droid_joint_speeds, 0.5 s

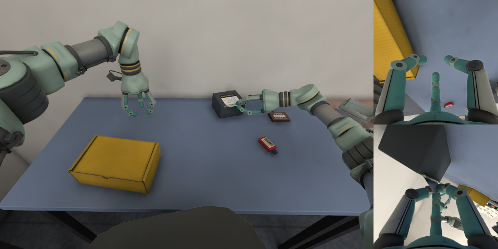R joints 55 53 -46 58 -70 76 -11, 640 -355 92, 49 79 -37, -86 51 -3, 0, tips 0 -6 147, 8 5 146, -4 4 145. L joints 101 7 -99 54 -112 108 10, 622 50 138, 0 -1 -100, 100 -2 0, 41, tips 0 28 146, 25 -14 147, -25 -14 146. Torso joints 263. Base. Camera 108 -18 524, 71 -14 -69, -19 -98 0

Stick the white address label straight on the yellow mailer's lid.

[0.13, -0.02, -0.04, -0.05, -0.05, 0.06, 0.05, 0.84, 0.000, 0.004, -0.004, -0.004, -0.002, -0.005, 0.004, -0.003, -0.005, 0.00, 0.00, 0.00, 0.00, 0.00, 0.00, 0.00, 0.71, 0.000, 0.000, 0.000, 0.000, 0.000, 0.000, 0.000, 0.000, 0.000, 0.000, 0.000, 0.000, 0.000]
